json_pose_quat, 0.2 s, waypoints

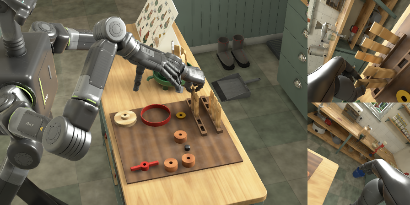R 457 -205 514, 7 -5 -100, 99 9 7, 96, tips 15 -12 123, 21 106 124, 4 106 125, -13 107 122, -28 104 102. L 583 295 124, -7 40 -92, -98 -18 0, 2, tips 15 -34 124, 16 -57 126, 6 -44 74, -10 -40 66, -22 -39 60. Base. Camera 524 -1361 1357, -5 79 -62, 100 4 -4
{"right": {"position": [0.457, -0.205, 0.514], "rotation": [0.045, 0.673, 0.738, 0.005], "gripper": 0.096, "thumb": [0.015, -0.012, 0.123], "index": [0.021, 0.106, 0.124], "middle": [0.004, 0.106, 0.125], "ring": [-0.013, 0.107, 0.122], "little": [-0.028, 0.104, 0.102]}, "left": {"position": [0.583, 0.295, 0.124], "rotation": [0.132, -0.751, 0.628, 0.158], "gripper": 0.002, "thumb": [0.015, -0.034, 0.124], "index": [0.016, -0.057, 0.126], "middle": [0.006, -0.044, 0.074], "ring": [-0.010, -0.040, 0.066], "little": [-0.022, -0.039, 0.060]}, "base": [0.000, 0.000, 0.000]}

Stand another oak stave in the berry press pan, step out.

{"left": {"position": [0.583, 0.294, 0.123], "rotation": [0.132, -0.751, 0.628, 0.157], "gripper": 0.000, "thumb": [0.015, -0.037, 0.124], "index": [0.017, -0.052, 0.126], "ring": [-0.010, -0.040, 0.065], "little": [-0.021, -0.039, 0.060]}}
